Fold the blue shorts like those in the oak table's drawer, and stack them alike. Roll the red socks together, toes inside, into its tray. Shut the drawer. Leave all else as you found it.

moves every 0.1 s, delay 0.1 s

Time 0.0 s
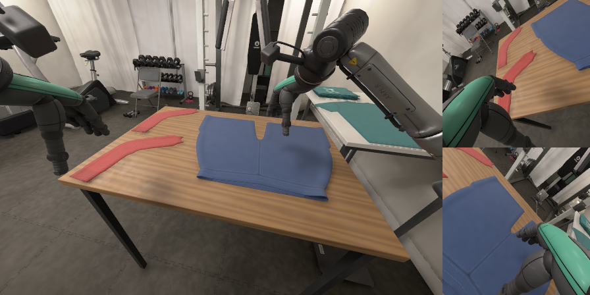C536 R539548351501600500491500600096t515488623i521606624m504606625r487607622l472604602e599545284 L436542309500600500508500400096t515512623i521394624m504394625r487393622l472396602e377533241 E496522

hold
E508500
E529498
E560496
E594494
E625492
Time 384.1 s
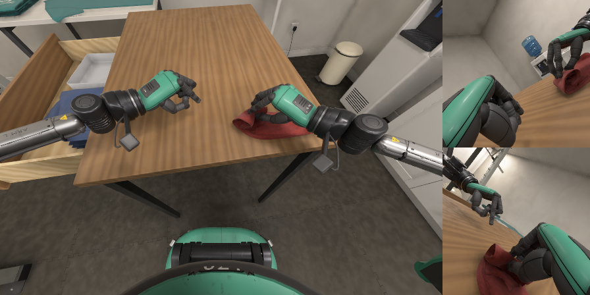C560 R521576322442569544446427542003t515535625i522554627m503552628r487548622l472549609e625550236 L481574332557571542443571458000t521456581i517452625m506456574r490460566l478461560e377545249 E500546

R503504499504498504500e491531483
hold
R501501500
hold
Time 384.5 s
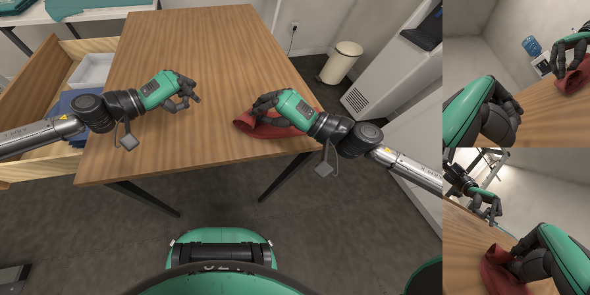C560 R522577322439564546448423538003t515535625i522554627m503552628r487548622l472549609e623558232 L481574332557571542443571458000t521456581i517452625m506456574r490460566l478461560e377545249 E500546

hold
hold
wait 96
Re501496501
Re502494503
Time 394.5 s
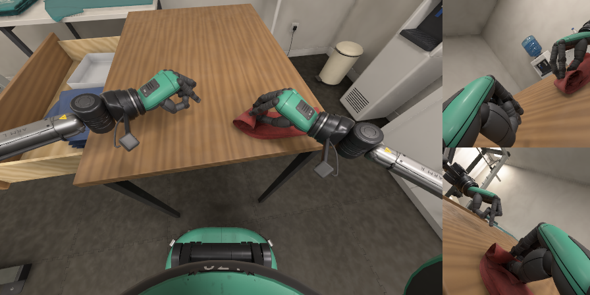C560 R522578322439564546448423538003t515535625i522554627m503552628r487548622l472549609e623557232 L481574332557571542443571458000t521456581i517452625m506456574r490460566l478461560e377545249 E500546

Re502493503
Re502495503
R501499501e502494503
Re502494503
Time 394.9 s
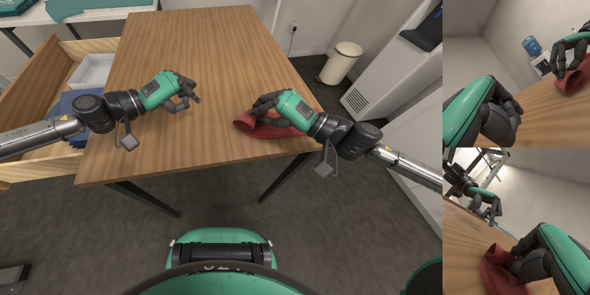C560 R522578322439564546448423538003t515535625i522554627m503552628r487548622l472549609e624555233 L481574332557571542443570458000t521456581i517452625m506456574r490460566l478461560e377545249 E500546

hold
Re501495503
Re502494503
hold
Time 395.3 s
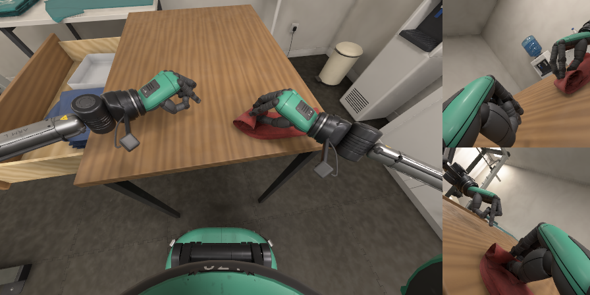C560 R522578322439564546448423538003t515535625i522554627m503552628r487548622l472549609e624552235 L481574332557571542443571458000t521456581i517452625m506456574r490460566l478461560e377545249 E500546

R500500500e502494503
Re502493503
R501500500500501500500e502492503
Re502493502
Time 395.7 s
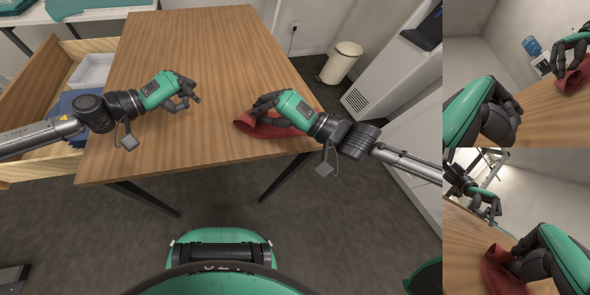C560 R522578322439564546449423538003t515535625i522554627m503552628r487548622l472549609e625550236 L481574332557571542443571458000t521456581i517452625m506456574r490460566l478461560e377545249 E500546

hold
Re501492505
hold
Re502489506
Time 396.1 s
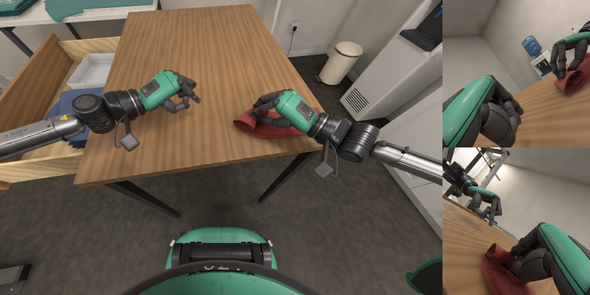C560 R522578322439564546449423538003t515535625i522554627m503552628r487548622l472549609e626547237 L481574332557571542443571458000t521456581i517452625m506456574r490460566l478461560e377545249 E500546

hold
Re502488506
R501500500
R501499501t505538481i497478490m502487492r500502500l499503501e501491504
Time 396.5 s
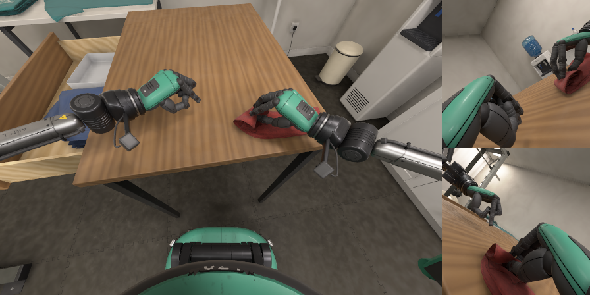C560 R522577322439564546449423538003t515535625i522554627m503552628r487548622l472549609e626543239 L481574332557571542443571458000t521456581i517452625m506456574r490460566l478461560e377545249 E500546

R500499500t502516493i499495497m501502496r500508500l498512502
R499497501t500493499i499513500m501515497r500518500l499519501
R499498500t499486500i499516500m501515499r501520500l501520500
R498497501t499482500i499518498m500515498r501514499l502512499
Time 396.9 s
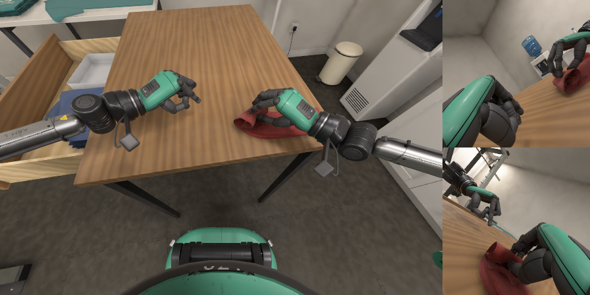C560 R522577323439564546449423538024t515528624i521568627m504567626r487568622l472570610e626542240 L481574332557571542443571458000t521456581i517452625m506456574r490460566l478461560e377545249 E500546

R499497501t499489500i499509498m500508499r501507499l501507499
R499497501t500496500i500502499m500502500
R499497500i500498500
R499497500
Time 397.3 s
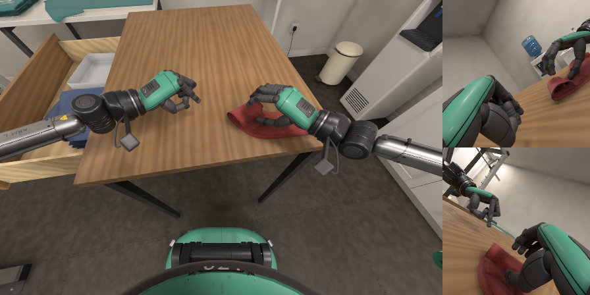C560 R521576323439564546449423538035t515521624i521572625m504572626r488572621l472574609e626542240 L481574332557571542443571458000t521456581i517452625m506456574r490460566l478461560e377545249 E500546

R499498500t500501500
R499498501
R498497501
R502494498
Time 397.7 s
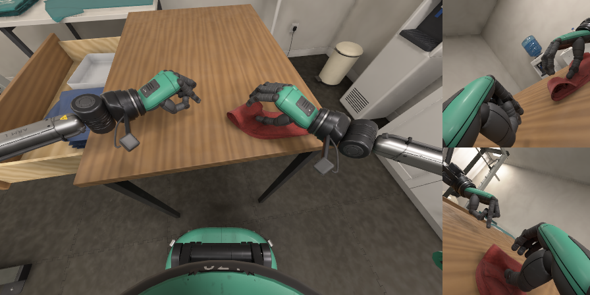C560 R521575323439564546449423538034t515522624i521572625m504571626r488572621l472574609e626542240 L481574332557571542443571458000t521456581i517452625m506456574r490460566l478461560e377545249 E500546

R507491494
R510489492
R510489492
R506489494498500498500
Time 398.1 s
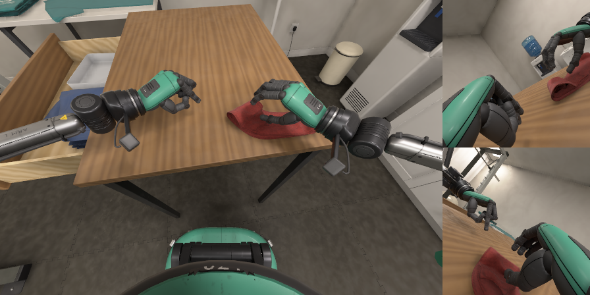C560 R524571321439564546448423538034t515522624i521572625m504571626r488572621l472574609e628537237 L481574332557571542443571458000t521456581i517452625m506456574r490460566l478461560e377545249 E500546

R502491498496501495500
R498491501493501492500
R496490502491501489500
R495490502489501487500
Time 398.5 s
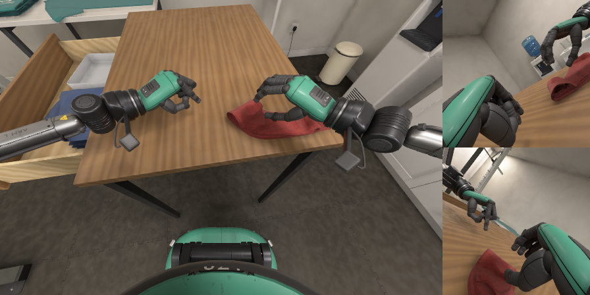C560 R525568321447574541442433545034t515522624i521572625m504571626r488572621l472574609e628534236 L481574332557571542443571458000t521456581i517452625m506456574r490460566l478461560e377545249 E500546

R494493502488501486500e497502517
R495496503487502485500
R495497505488502485500
R494499505488502486500
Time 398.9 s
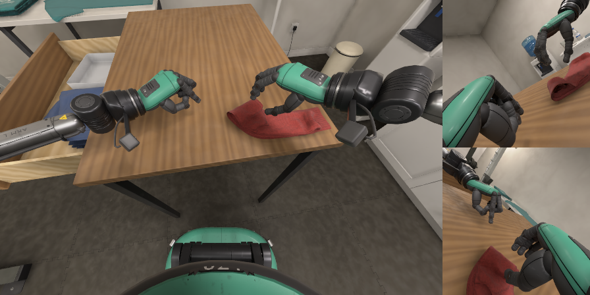C560 R523567322467590527430457557034t515522624i521572625m504571626r488572621l472574609e626536245 L481574332557571542443571458000t521456581i517452625m506456574r490460566l478461560e377545249 E500546

R493499505488502486500
R493499506488503486500
R493499506488503486500
R494501506490502488500
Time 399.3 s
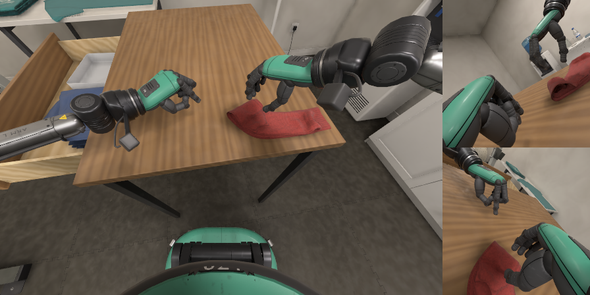C560 R521567323483598514427479564034t515522624i521572625m504571626r488572621l472574609e620539259 L481574332557571542443571458000t521456581i517452625m506456574r490460566l478461560e377545249 E500546

R496501505492501490500
R498500503495501494500
hold
hold
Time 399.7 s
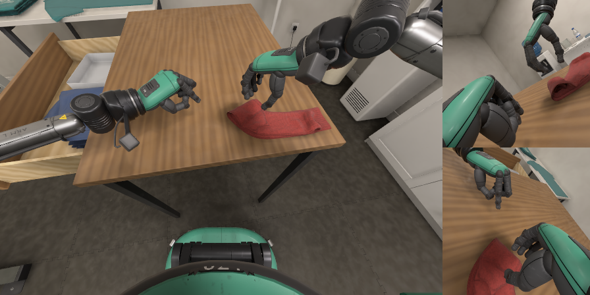C560 R520567325493600506426491567034t515522624i521572625m504571626r488572621l472574609e615540267 L481574332557571542443571458000t521456581i517452625m506456574r490460566l478461560e377545249 E500546

hold
R499502500500502499500
R498504500499504499500
R496507500499507499500
R496510500499508499500
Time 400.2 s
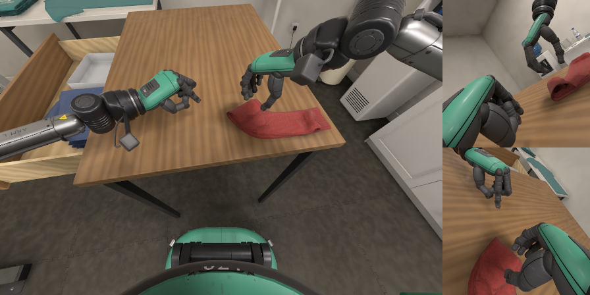C560 R520568325494600505428492569034t515522624i521572625m504571626r488572621l472574609e615540268 L481574332557571542443571458000t521456581i517452625m506456574r490460566l478461560e377545249 E500546

R497512500499509499500
R498514500499509499500
R499517500499507498500
R499519500499505498500
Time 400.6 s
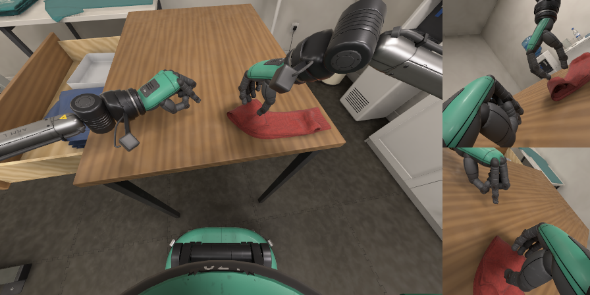C560 R519574325496600504438494578034t515522624i521572625m504571626r488572621l472574609e613542269 L481574332557571542443571458000t521456581i517452625m506456574r490460566l478461560e377545249 E500546

R500519500499504499500
R500517500
R501510499
hold
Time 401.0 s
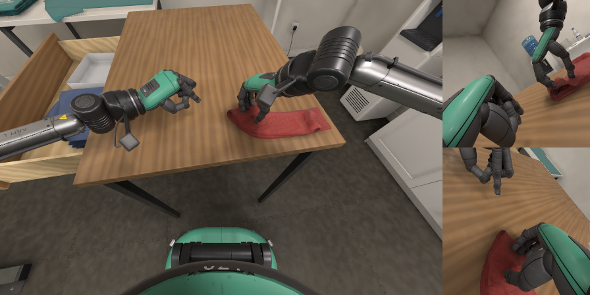C560 R518580325497600504441495581034t515522624i521571625m504571625r488572621l472574609e613545269 L481574332557571542443571458000t521456581i517452625m506456574r490460566l478461560e377545249 E500546

R501504499499500499500
Ri500499500
hold
R501503499501500501500t500504500i500496500m500495500r500496500l500495500
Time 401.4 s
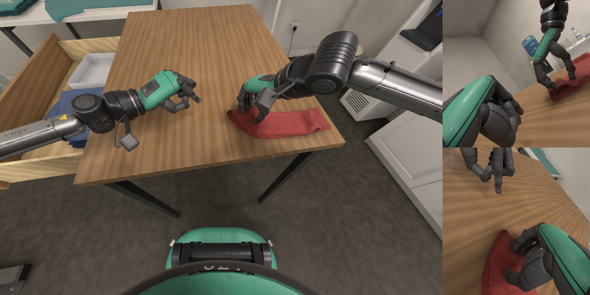C560 R518580325497600504441495581034t515522624i521572625m504571625r488572621l472574609e613545269 L481574332557571542443571458000t521456581i517452625m506456574r490460566l478461560e377545249 E500546

R502502498504500503500
R502502498505500504500t500504500i500496500m500495500r500496500l500495500
R502502498t500504500i500495500m500495500r500496500l500495500
R502502498500500500500m500495500r500496500l500495500
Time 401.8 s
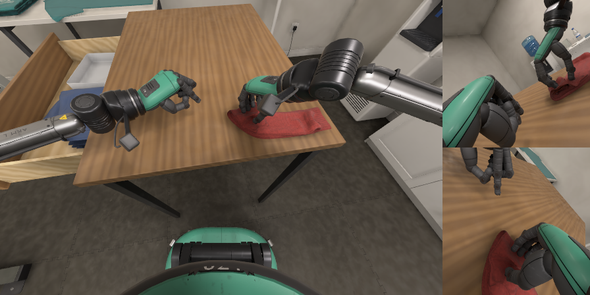C560 R519580325493599510441488580026t515526624i521568625m504567625r488567621l472568609e615545266 L481574332557571542443571458000t521456581i517452625m506456574r490460566l478461560e377545249 E500546

R501502498498500499500t500504500i500495500m500495500r500496500l500494500
Rt500504500i500495500m500495500r500496500l500494500
R501503499498500499500t500504500i500495500m500495500r500496500l500494500
R501503498t500504500i500494500m500495500r500496500l500494500
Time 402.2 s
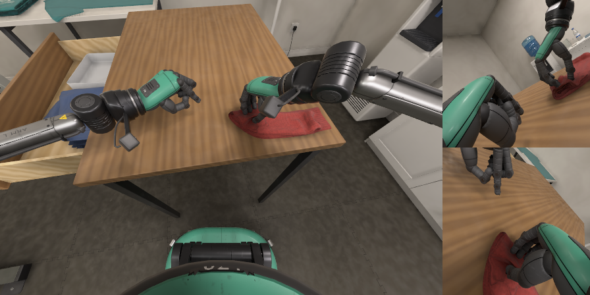C560 R519580324494599509441489580017t515530624i521563626m504562626r488562621l472561609e615545266 L481574332557571542443571458000t521456581i517452625m506456574r490460566l478461560e377545249 E500546

R501503498498500499500t500504500i500494500m500494500r500496500l500494500
R501503498t500505500i500493500m500494500r500496500l500494500
R501504498498500499500t500505500i500493500m500494500r500496500l500494500
R502504498t500505500i500492499m500494499r500496500l501494500
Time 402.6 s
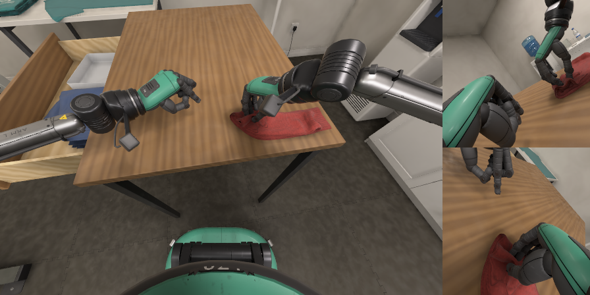C560 R519580324494600508441490580009t515534625i521558626m504557626r488557621l472554609e615545266 L481574332557571542443571458000t521456581i517452625m506456574r490460566l478461560e377545249 E500546

R502504498498500499500t500506500i500491499m500494500r500496500
Rt500507500i500495499m500499500r500496500
Rt500508499i500497499r500496500
Rt501513496i499491497m500495498r500494500
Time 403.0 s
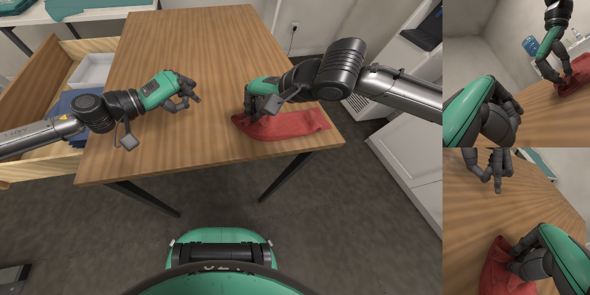C560 R519580324495600507442491581003t515536626i521554627m504554626r488553621l473549609e615545267 L481574332557571542443571458000t521456581i517452625m506456574r490460566l478461560e377545249 E500546

Rt503528488i498482493m500490496
Rt505541477i498474488m501486494
R501504499499500499500t507544474i499472486m501486493
hold
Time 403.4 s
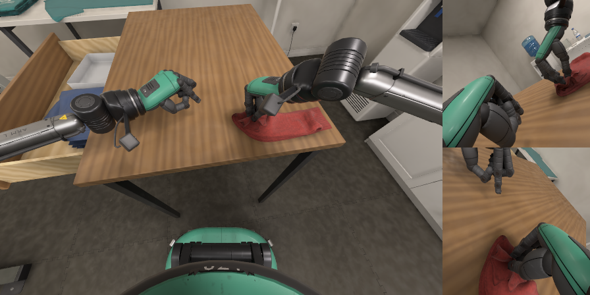C560 R520580324495600507442492581000t515538625i520554627m506552626r488548622l473549609e615544267 L481574332557571542443571458000t521456581i517452625m506456574r490460566l478461560e377545249 E500546

Ri498472486
hold
hold
hold
R499500499502499502500
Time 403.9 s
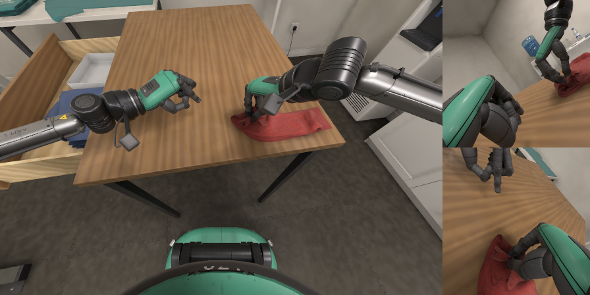C560 R520580324496600507442492581000t517538625i522554627m509552626r488547622l473549609e615544267 L481574332557571542443571458000t521456581i517452625m506456574r490460566l478461560e377545249 E500546

R499496500505499504500
R499492500508499506500
R500489500511500508500
R500489499512499509500
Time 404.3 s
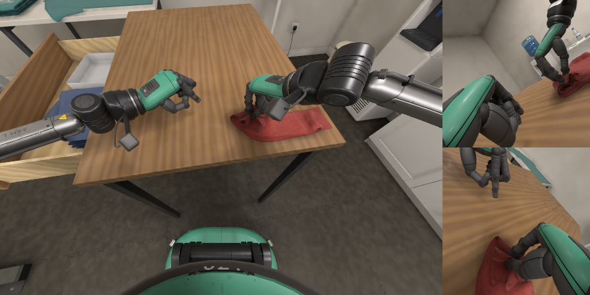C560 R519577324488598517442479579000t517538625i522554627m509552626r488547621l473549609e618544262 L481574332557571542443571458000t521456581i517452625m506456574r490460566l478461560e377545249 E500546

R502491499512498509500
R502492499512497509500
R502494498512497509500
R502495498512497509500
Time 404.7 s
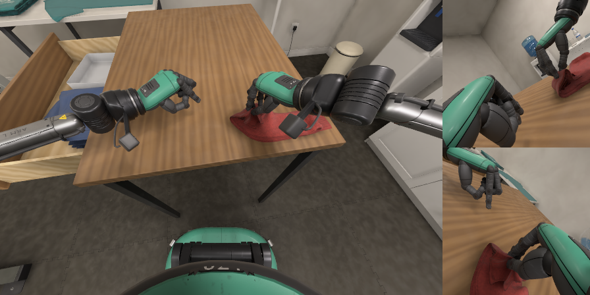C560 R519573324475591532444459572000t517539625i522554627m509552626r488547621l473549609e622543253 L481574332557571542443571458000t521456581i517452625m506456574r490460566l478461560e377545249 E500546

R502497499512498509500
R501498499510498508500
R501499499507498506500
R501500500504499503500
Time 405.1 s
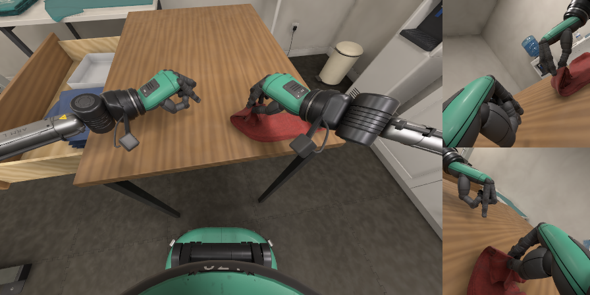C560 R519572324464583543447444564000t517539625i522554627m509552626r488547621l473549609e625542246 L481574332557571542443571458000t521456581i517452625m506456574r490460566l478461560e377545249 E500546

R500500500
hold
hold
hold
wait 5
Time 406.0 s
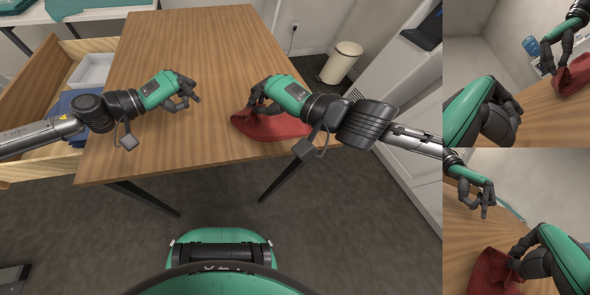C560 R519572324463582544447443563000t517539625i522554627m509552626r488547621l473549609e625543246 L481574332557571542443571458000t521456581i517452625m506456574r490460566l478461560e377545249 E500546

hold
R500497500502499502500
R501495500504498503500
R501493500506498505500
R501493499506498506500
R500494499507498506500
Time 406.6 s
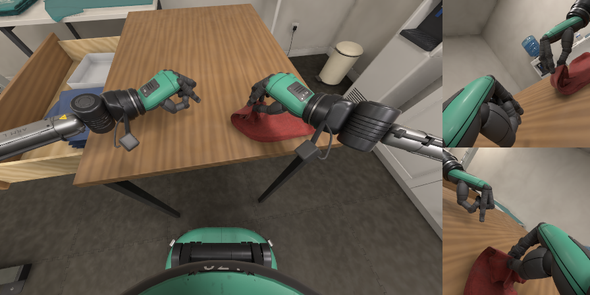C560 R520569324457576548450435557000t517539625i522554627m509553626r488547621l473549609e626542243 L481574332557571542443571458000t521456581i517452625m506456574r490460566l478461560e377545249 E500546

R501496499507497506500
R502498498507496506500
R504500496506495506500
R504500494506495505500
